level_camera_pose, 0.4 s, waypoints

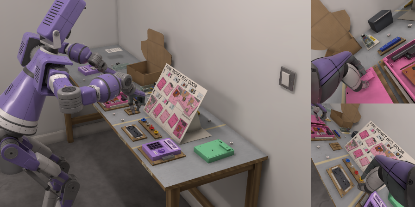R -99 949 1883, 0 100 0, 62 0 78, 5, tips 15 32 125, 15 61 125, 6 43 74, -10 40 66. L -262 1081 2462, 0 100 0, -88 0 -48, 17, tips 15 -29 124, 20 -61 125, 4 -61 125, -13 -60 122. Base. Camera 1122, 0 44 90, 100 0 0
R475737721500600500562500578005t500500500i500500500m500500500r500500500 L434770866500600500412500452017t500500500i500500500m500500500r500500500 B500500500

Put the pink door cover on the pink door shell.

Rt501500500m500500499 L436762862500600500413500452003t502479493i500511496m500506498r500504499
